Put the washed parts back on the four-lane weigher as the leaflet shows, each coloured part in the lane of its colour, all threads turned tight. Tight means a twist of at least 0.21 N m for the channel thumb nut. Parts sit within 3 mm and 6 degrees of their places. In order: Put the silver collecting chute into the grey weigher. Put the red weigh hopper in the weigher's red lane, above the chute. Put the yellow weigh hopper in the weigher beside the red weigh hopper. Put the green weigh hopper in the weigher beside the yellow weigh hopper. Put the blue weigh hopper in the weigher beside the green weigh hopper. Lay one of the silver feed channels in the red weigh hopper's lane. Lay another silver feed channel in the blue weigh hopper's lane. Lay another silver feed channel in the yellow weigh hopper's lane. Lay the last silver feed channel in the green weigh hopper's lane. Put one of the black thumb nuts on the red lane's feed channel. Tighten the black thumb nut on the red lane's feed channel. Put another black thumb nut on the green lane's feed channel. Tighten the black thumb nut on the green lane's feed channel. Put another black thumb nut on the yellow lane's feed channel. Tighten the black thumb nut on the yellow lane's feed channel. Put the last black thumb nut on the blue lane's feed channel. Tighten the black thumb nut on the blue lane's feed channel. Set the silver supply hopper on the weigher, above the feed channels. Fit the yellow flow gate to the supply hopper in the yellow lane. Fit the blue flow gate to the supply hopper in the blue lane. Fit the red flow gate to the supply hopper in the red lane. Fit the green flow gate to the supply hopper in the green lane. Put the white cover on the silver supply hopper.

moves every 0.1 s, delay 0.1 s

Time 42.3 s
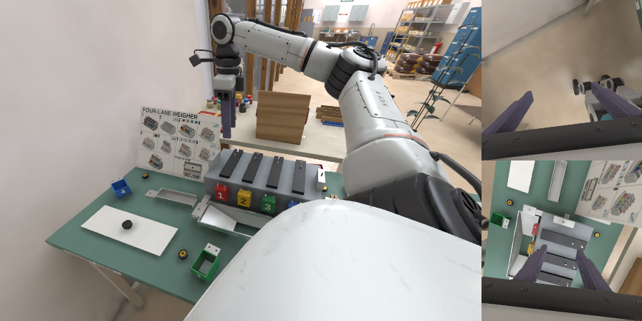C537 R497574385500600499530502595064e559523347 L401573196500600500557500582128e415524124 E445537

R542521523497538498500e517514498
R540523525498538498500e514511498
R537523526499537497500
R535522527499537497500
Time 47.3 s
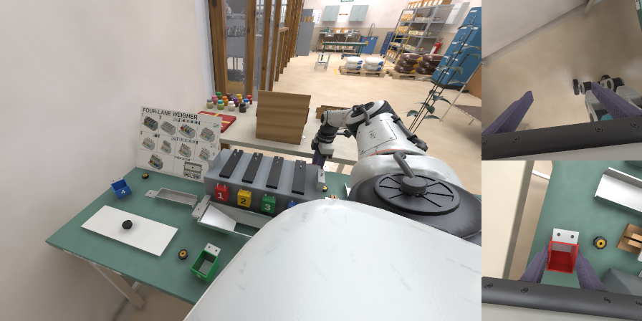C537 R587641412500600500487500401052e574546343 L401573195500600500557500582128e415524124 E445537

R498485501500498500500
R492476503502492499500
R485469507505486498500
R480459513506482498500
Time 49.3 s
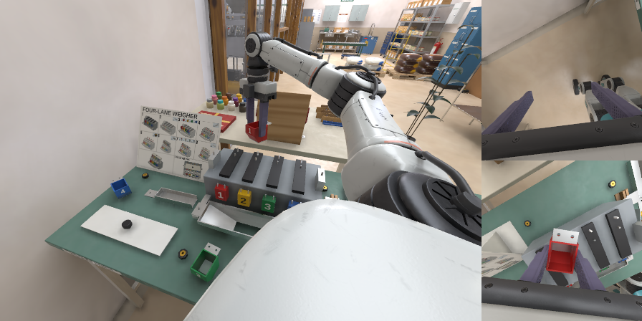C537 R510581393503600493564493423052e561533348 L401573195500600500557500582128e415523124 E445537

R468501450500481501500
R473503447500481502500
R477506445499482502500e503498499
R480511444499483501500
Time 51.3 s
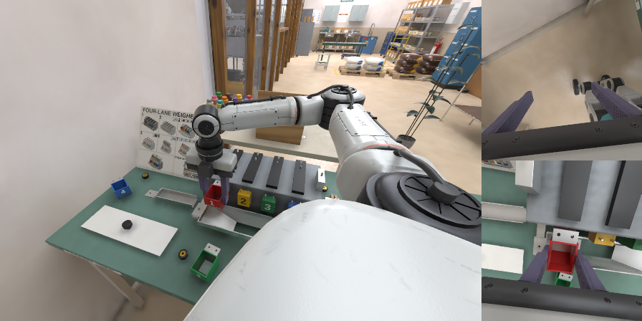C537 R481614348500600500596500470052e556540350 L401573195500600500557500582128e415524124 E445537

R500504500
R500504500
R500505500
R500505500
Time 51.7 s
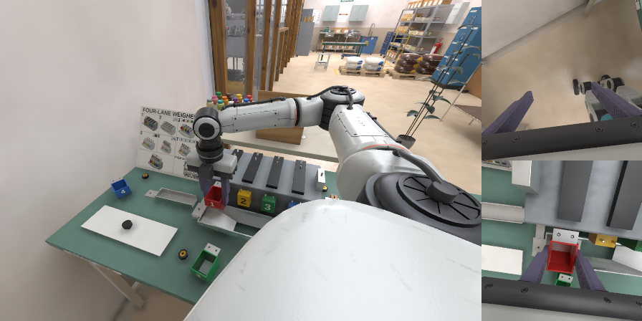C537 R482615348500600500595500470052e556541350 L401573195500600500557500582128e415524124 E445537

R500506500e499498501
R500506500
hold
hold
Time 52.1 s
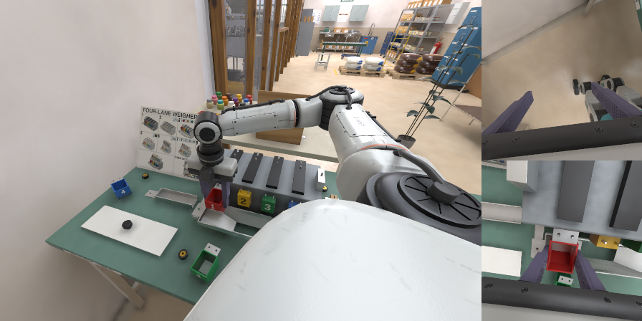C537 R482618348500600500595500470052e556540350 L401573196500600500557500582128e415524124 E445537

R500500500
hold
R500500500500500500511
hold
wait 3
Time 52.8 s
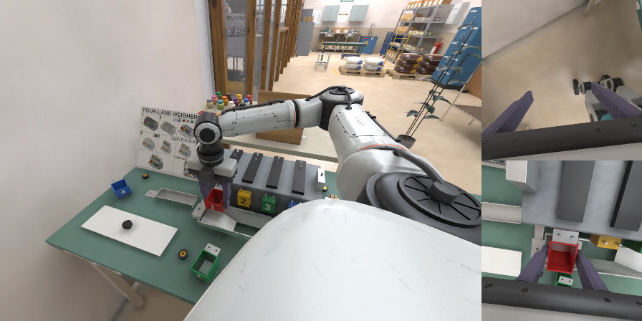C537 R482618348500600500595500470063e556540350 L401573195500600500557500582128e415524124 E445537

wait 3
R500495500
R500488500
R501481500
R503476499
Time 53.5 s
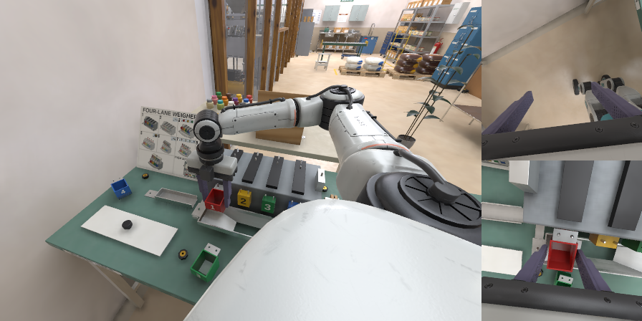C537 R482615348500600500595500470063e557539350 L401573195500600500557500582128e415524124 E445537

R509471495
R517469492
R522474489
R523481489
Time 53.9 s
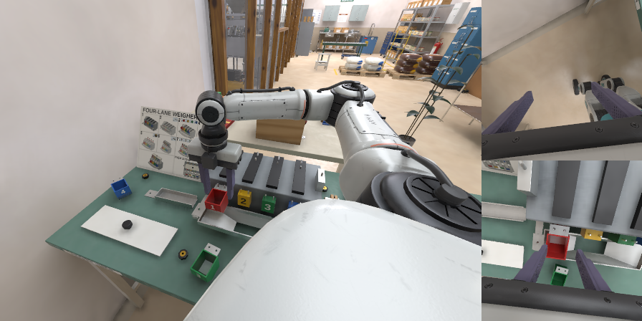C537 R487602345500600501595501470063e564537348 L401573195500600500557500582128e415524124 E445537

R519487491
R513491493
R507495497
hold
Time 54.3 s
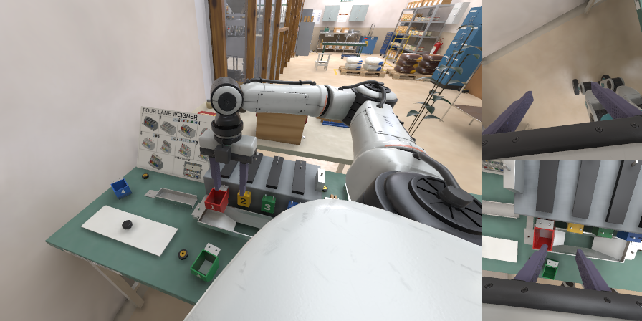C537 R494597342500600501595500470063e569537346 L401573195500600500557500582128e415524124 E445537

hold
hold
hold
B500500494
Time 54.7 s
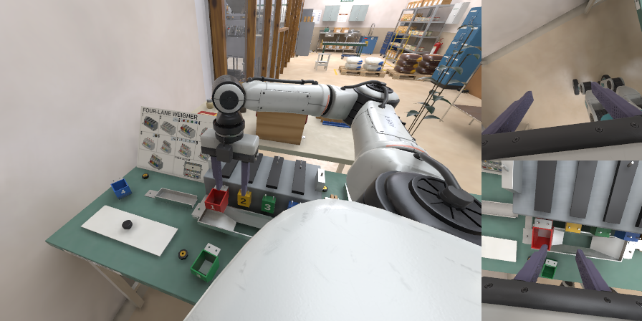C537 R494597342500600500595500470063e569537346 L401573195500600500557500582128e415524124 E445537

B500500484
B500500473
R501500500 L500500501 B500500463
L500500501 B500500453
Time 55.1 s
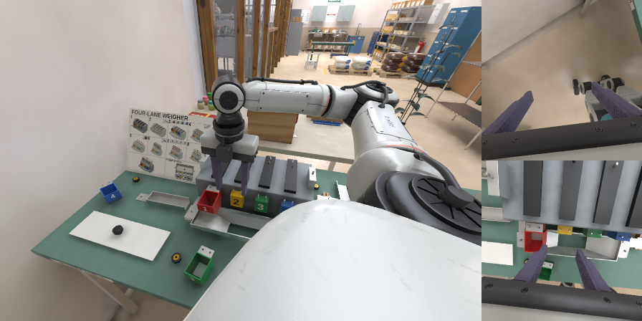C537 R495597342500600500595500470063e569537346 L401573196500600500557500582128e415524124 E445537

B500500445
B500500438
R501500500 L500500501 B500500431
B500500426
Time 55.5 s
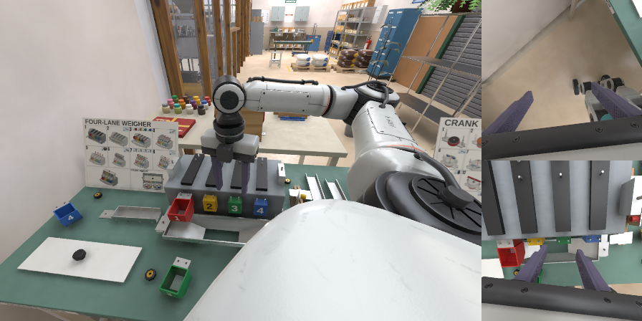C537 R495596342500600500595500470063e569537346 L401574196500600500557500582128e415523124 E445537

B500500423
B500500422
B500500422
B500500424
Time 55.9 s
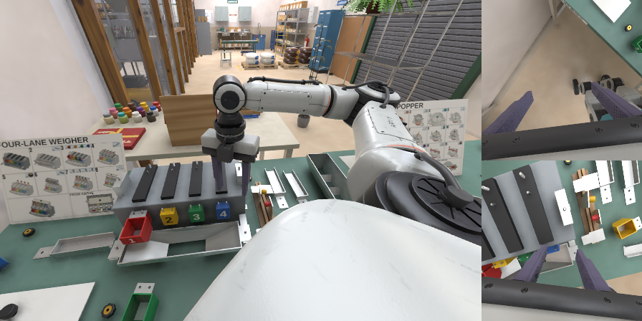C537 R495596342500600500595500470063e570537346 L401574196500600500557500582128e414523124 E445537

B500500427
B500500432
B500500438
B500500446
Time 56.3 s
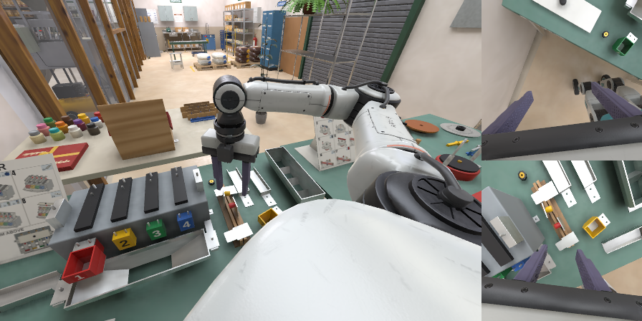C537 R495597342500600500595500470063e570537346 L401573196500600500557500582128e414523124 E445537

B500500455
R499500500 L500500499 B500500464
B500500474
B500500486
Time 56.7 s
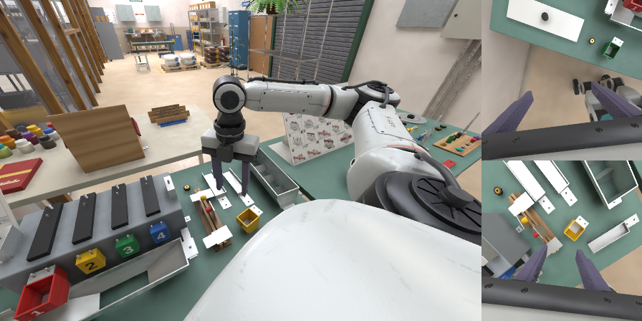C537 R495597342500600500595500470063e569537346 L401573196500600500557500582128e414523124 E445537

R499500500 L500500499
hold
hold
hold
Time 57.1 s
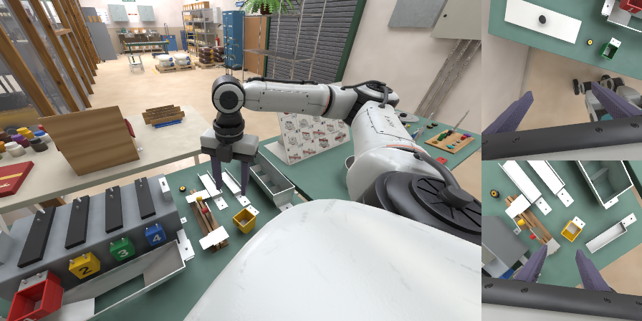C537 R494597342500600500595500470063e569537346 L401574196500600500557500582128e415524124 E445537

R501494500500501500500
R502491501500503500500
R505508502500508500500
R509530504500513500500
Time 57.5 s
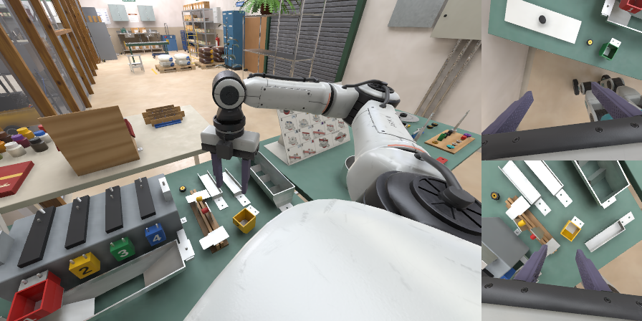C537 R495596342500600500594500465063e570538346 L401574196500600500557500582128e415524124 E445537

R513548505500518500500
R514556506500521500500
R514554506500521500500
R512547505500518501500
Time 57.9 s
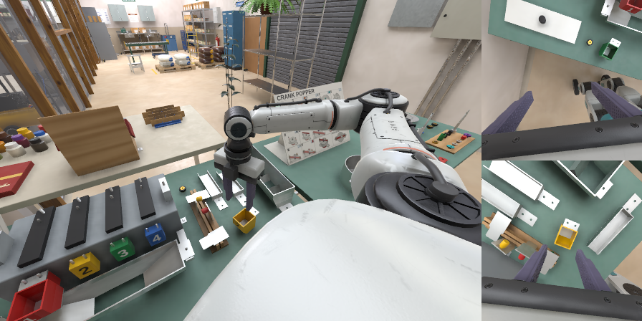C537 R501619345501600500579499439063e575541343 L401573196500600500557500582128e415524124 E445537

R509535504500513501500
R506524502500509500500
R503512501500505500500
hold
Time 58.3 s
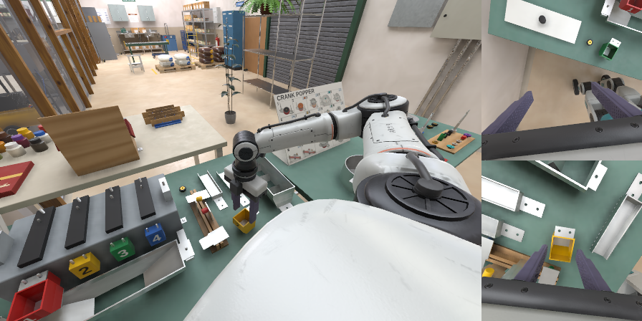C537 R504630346500600500569500428063e576542343 L401573196500600500557500582128e415524124 E445537

hold
hold
R500507500
R500515500
R499519500
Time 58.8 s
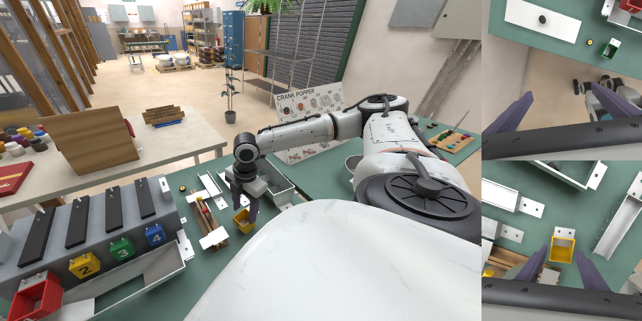C537 R504632346500600500569500428063e575543343 L401573196500600500557500582128e415524124 E445537

R499519500
R500516500
R500512499
R500507500
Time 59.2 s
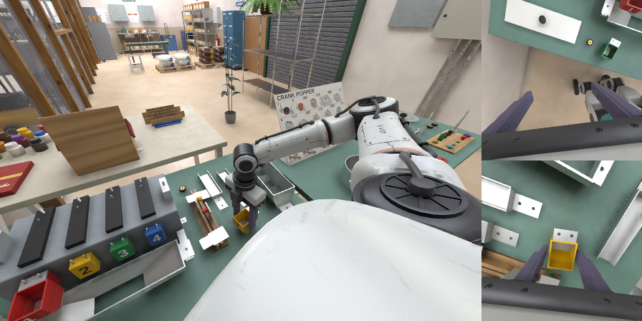C537 R504640346500600500569500428063e573544344 L401573196500600500557500582128e415524124 E445537

hold
hold
hold
R500499500501500500496
hold
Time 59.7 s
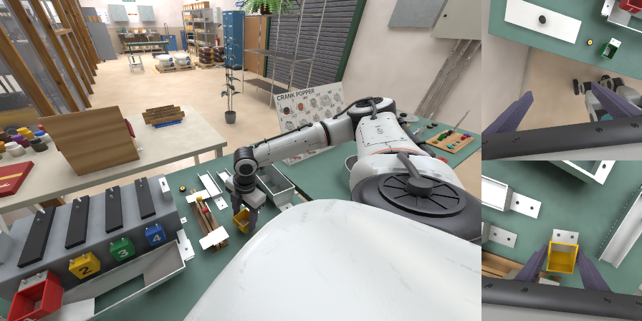C537 R504641346500600500569500428063e573544344 L401573196500600500557500582128e415524124 E445537

hold
hold
R500500500500500500496
hold
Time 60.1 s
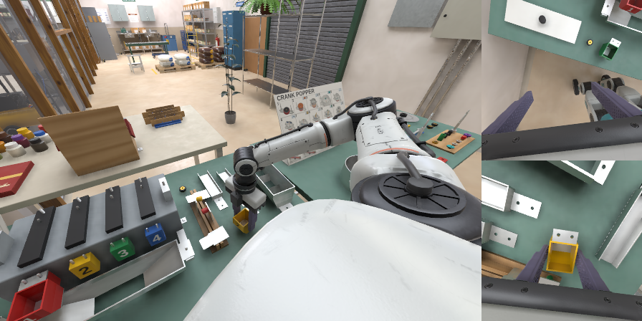C537 R504641346500600501569500428055e573544344 L401573196500600500557500582128e415524124 E445537

R500500500500500500496
hold
R500500500500500500496
hold
R500500500500500500496
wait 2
E508500
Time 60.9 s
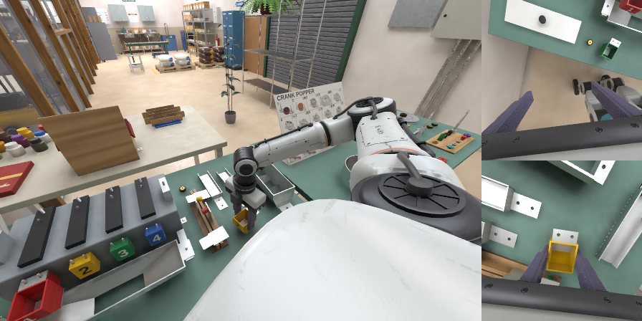C537 R504641346500600501569500428052e573544344 L401573196500600500557500582128e415524124 E445537

E530502
E562504
E595506
E620508
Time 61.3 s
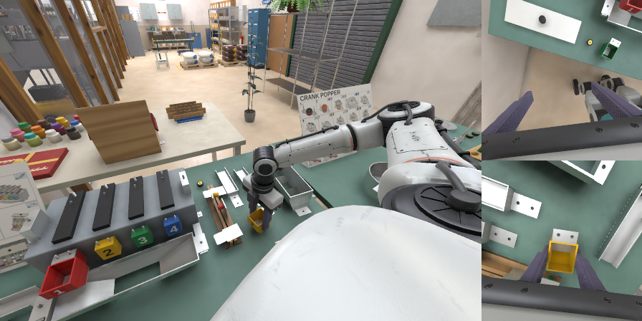C538 R529641342500600501552500415052e596544326 L396573218500600500574500568128e394523145 E458538

E633509
E632509
E616508
E587506
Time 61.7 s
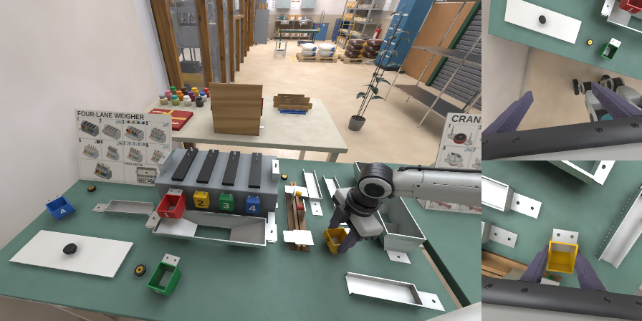C540 R586640310501600500499500400052e634543260 L407572275500600500598500518128e366522214 E490540

E552503
hold
hold
hold
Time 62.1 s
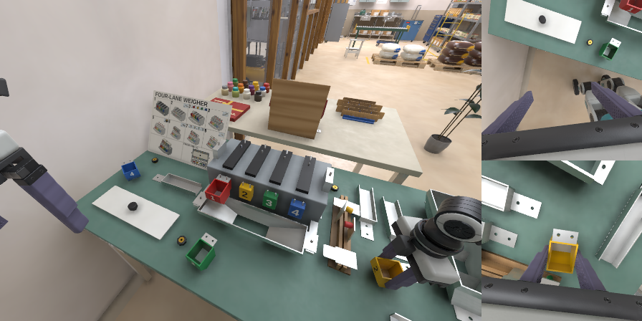C541 R599639294501600500481500402052e637543236 L417572291500600500600500500128e366522239 E500541

hold
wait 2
R500493500
R500483500
R500472500
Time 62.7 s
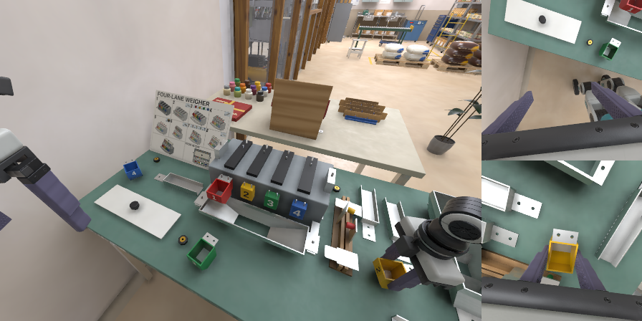C541 R599636293501600500481501402052e638542234 L417572291500600500600500500128e366522239 E500541

R500462500
R500451500
R498443501499499500500
R491441503499496500500
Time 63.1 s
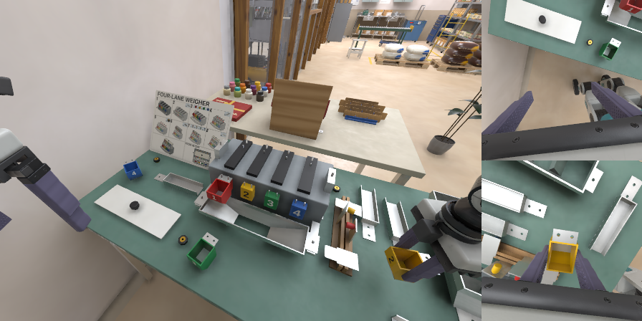C541 R599615294500600501481501402052e638539230 L417572291500600500600500500128e366522239 E500541

R481445507499492500500
R465459513500487500500e494491536 Le500500500
R451475519500482500500e489489550
R444487522500479500500e482491559
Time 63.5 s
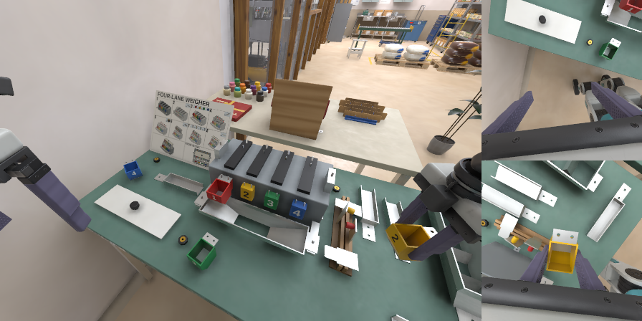C541 R585597299501600501500501400052e636536244 L417572291500600500600500500128e366522239 E500541

R442495522499477500500e477493559
R441498522500477501500e470492557
R441498522501478501500
R441498522501478501500
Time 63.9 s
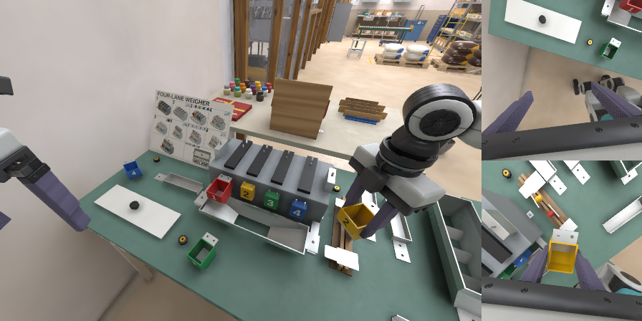C541 R559595309501600500533500406052e623532270 L417572291500600500600500500128e366522239 E500541

R441498522500477501500
R441498522500477501500
R441497522501478501500
R442497522501478501500e449495531
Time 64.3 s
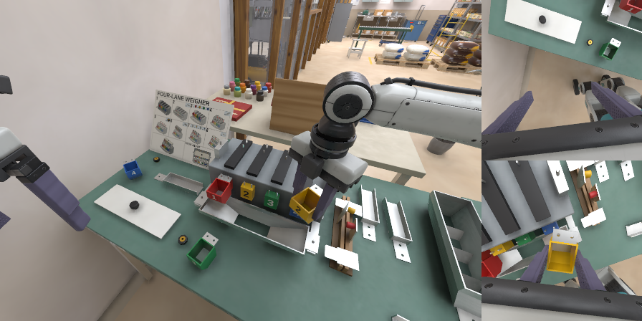C541 R534594318500600499563499423052e602531289 L417572291500600500600500500128e366522239 E500541

R442498523501478501500
R442498523501477500500
R444501522501478500500
R455516518501483501500
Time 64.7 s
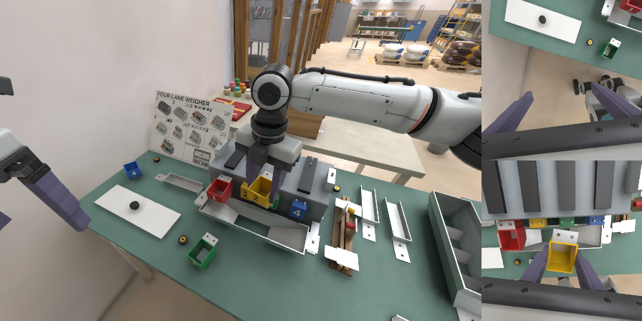C541 R508594328501600499586499448052e577531299 L417572291500600500600500500128e366522239 E500541

R469532513501488501500
R487537511501494501500e485517503
R499533510501498501500e497514501
R505523511
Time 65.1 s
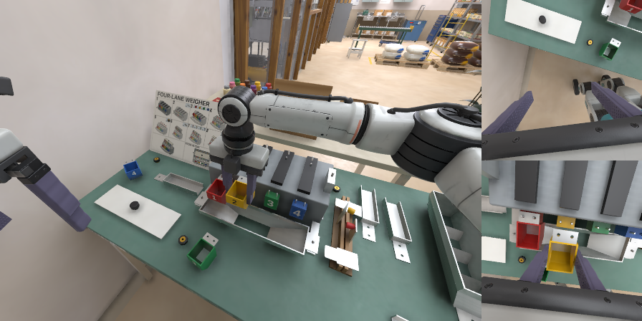C541 R500608332500600500591500458052e568538300 L417572291500600500600500500128e366522239 E500541

R506512511
R504504507
R502501502
hold
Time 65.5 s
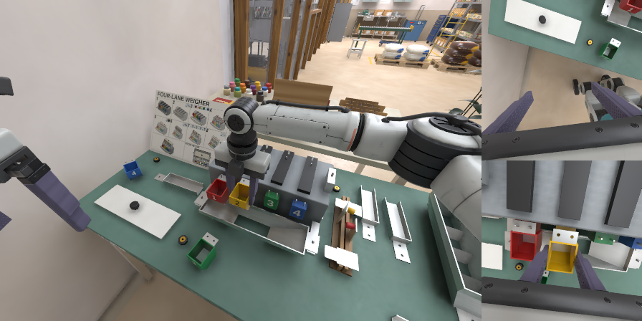C541 R502611335500600500591500458052e568540300 L417572291500600500600500500128e366522239 E500541

hold
R500501501
R500503502500501500500
R500504502
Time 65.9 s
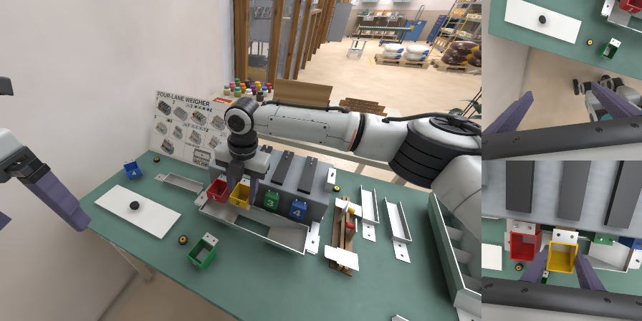C541 R502612336500600500591500458052e568540300 L417572291500600500600500500128e366522239 E500541

R500503501
R500503500
R500504500
R500505500
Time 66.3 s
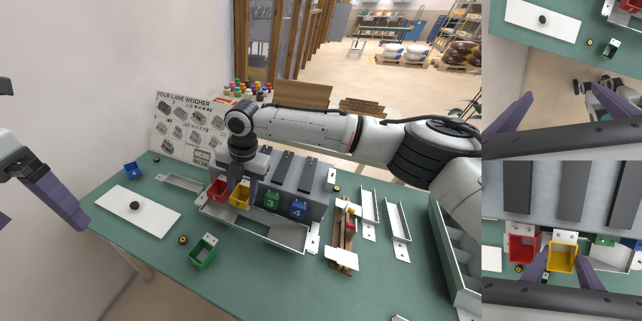C541 R502614336500600500591500458052e568541300 L417572291500600500600500500128e366522239 E500541

R501506500
R501506500
R500505500
R500503500
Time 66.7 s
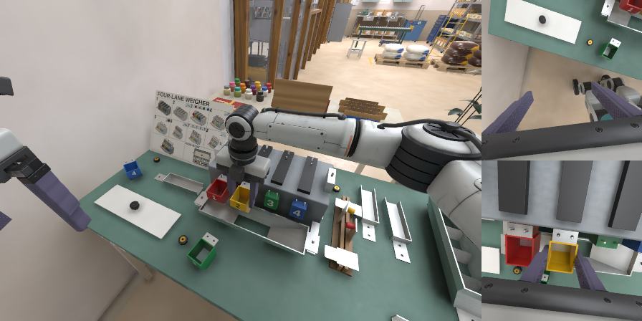C541 R502616336500600500591500458052e568542300 L417572291500600500600500500128e366522239 E500541

hold
hold
R500501500500500500511
hold
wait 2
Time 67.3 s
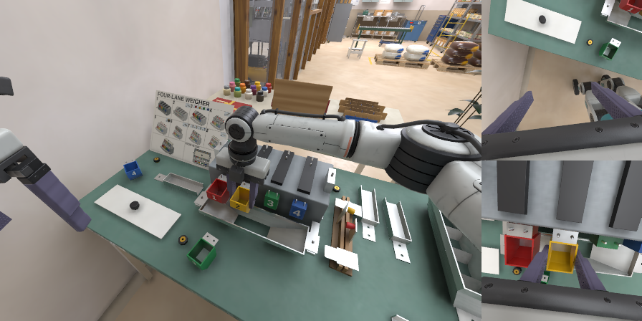C541 R502616336500600501591500458063e568543300 L417572291500600500600500500128e366522239 E500541

hold
hold
R500493500 L501493500500500500460
R500485500 L503489501500501500460
R502477499 L511499503500503500460
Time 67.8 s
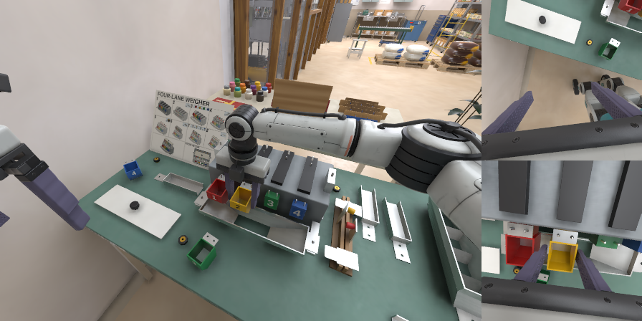C541 R502613336500600501591500458063e568541300 L418570291500600500600500499118e366521240 E500541

R506473496500499500500 L521515505500506500460
R519472490500497500500e522483497 L529529508500509500468
R532473483500495500500e537484493 L534537509500510500500
R542476478500494500500e544486489 L537541510500511500500
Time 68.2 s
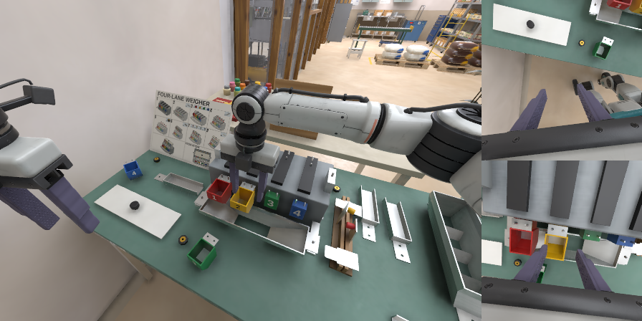C541 R510602332500600501592501462063e578535299 L429581295500600499599500488064e370516249 E500541

R547480475499493500500 L539542510501512500500
R548482474499493499500 L539542510501512499500e524492540
R548482473499493499500 L539542511500511499500e528495543
R548482473499493500500 L539542511500511499500e532501544
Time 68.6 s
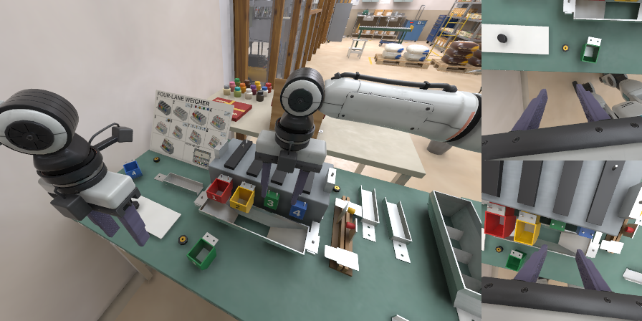C541 R530593321500600502596501471063e599531290 L446599299499600499596501471064e381513267 E500541

R549482473498492500500 L539543511501511499500
R548481474499492499500 L539542511501512499500
R548482474499493499500 L538541511501511499500
R548482473499493499500 L534537510501510499500
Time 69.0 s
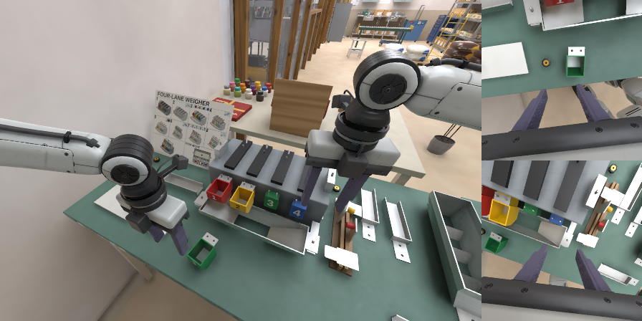C541 R551585309499600501598501482063e618529275 L463617303499600499589500455064e398518285 E500541

R549482473499493499500 L529531508501509499500e531515523
R548481474499493499500 L521523506501507499500
R547482474499493500500 L514516505501504500500
R542484476499493500500 L508508503
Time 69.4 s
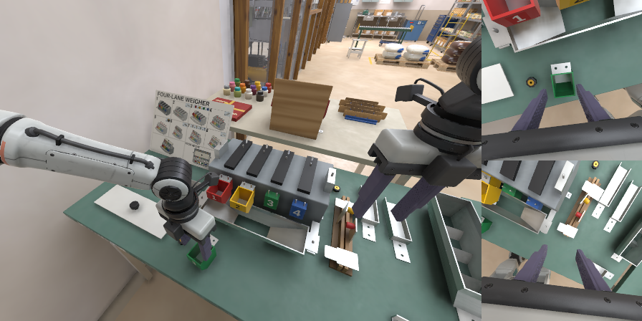C541 R572577298499600501600501493063e631530255 L472628306500600500584500446064e408524293 E500541

R536486480499494499500
R527490486499496499500
R518493491499497499500
R510497496
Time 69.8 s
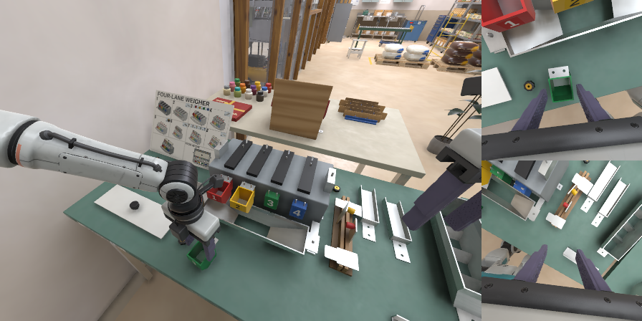C541 R584572291500600501600500500063e636532243 L473629306500600500584500446064e409524293 E500541

R503499499
hold
hold
hold
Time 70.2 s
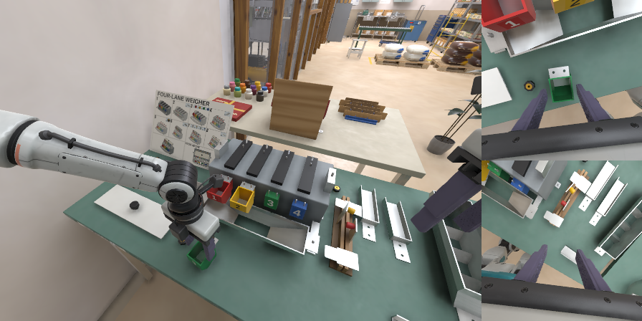C541 R585572291500600500600500500063e636532243 L473629306500600500584500446064e409524293 E500541

L500507500
L499515500500501500500
L499520499
L500521499
L500517499
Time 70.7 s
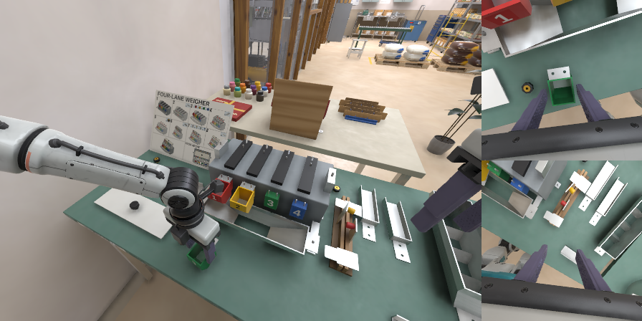C541 R585572291500600500600500500063e636532243 L473635306500600500583500445064e410529295 E500541

L500512500
L500507500
hold
hold
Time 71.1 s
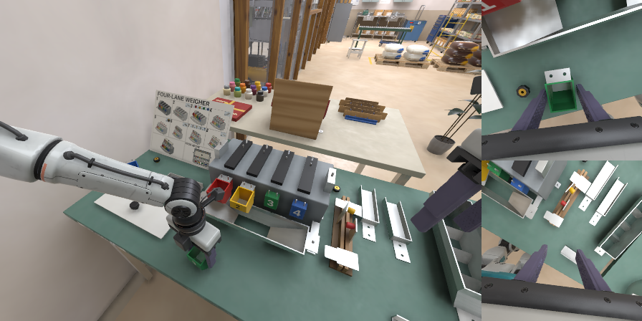C541 R584572291500600500600500500063e636532243 L473640306500600500583500445064e411531295 E500541

hold
L500500500500500500496
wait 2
L500500500500500500496
L500500500500500500496
